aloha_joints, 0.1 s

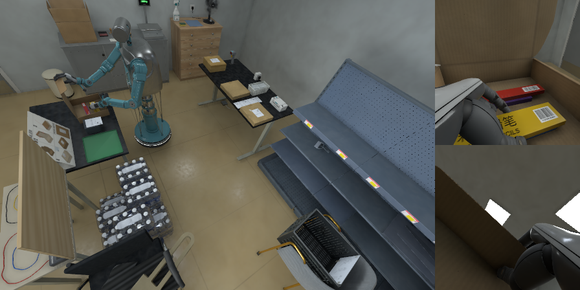R joints 44 10 -55 66 -107 -49 134, 670 -53 1073, 99 15 -6, 6 1 100, 0, tips 15 42 121, 19 54 123, 6 53 125. L joints 23 14 -47 80 8 -30 74, 498 -6 776, 10 -66 -74, -99 -15 -1, 26, tips 16 -19 124, 16 -75 125, 7 -45 63. Torso joints 350. Base. Camera 312 1677 2104, -42 -46 -78, -85 50 16
[0.399, 0.241, -0.823, 1.392, 0.140, -0.519, 1.286, 0.27, 0.016, -0.019, 0.124, 0.016, -0.075, 0.125, 0.007, -0.045, 0.063, 0.774, 0.171, -0.952, 1.150, -1.864, -0.861, 2.338, 0.00, 0.015, 0.042, 0.121, 0.019, 0.054, 0.123, 0.006, 0.053, 0.125, 0.350, 0.000, 0.000, 0.000]

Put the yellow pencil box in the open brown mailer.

[0.398, 0.240, -0.826, 1.385, 0.142, -0.518, 1.284, 0.12, 0.014, -0.028, 0.122, 0.016, -0.066, 0.124, 0.007, -0.045, 0.063, 0.786, 0.164, -0.961, 1.126, -1.882, -0.891, 2.360, 0.00, 0.020, 0.070, 0.106, 0.019, 0.037, 0.114, 0.005, 0.037, 0.115, 0.350, 0.000, 0.000, 0.000]
